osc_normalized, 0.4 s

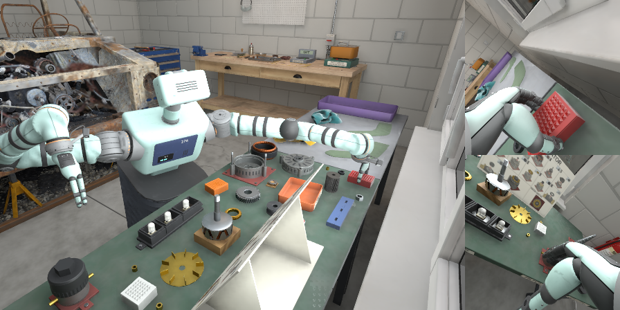R 388 -390 168, -13 0 -99, 99 0 -13, 81, tips 13 -10 103, 18 89 104, 3 90 105. L 673 584 25, 0 0 -100, 28 -96 0, 52, tips 13 -6 104, 20 -71 105, 5 -71 105. Base. Camera 1171 -447 606, -72 54 -43, 59 80 1

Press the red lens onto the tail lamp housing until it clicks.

[0.000, 0.000, 0.000, 0.000, 0.000, 0.000, -1.00, 0.000, 0.000, 0.000, 0.000, 0.000, 0.000, 0.000, 0.000, 0.000, -0.002, -0.002, 0.257, -0.001, 0.002, -0.070, 0.07, 0.000, 0.000, 0.000, 0.000, 0.000, 0.000, 0.000, 0.000, 0.000, 0.000, 0.000, 0.000]
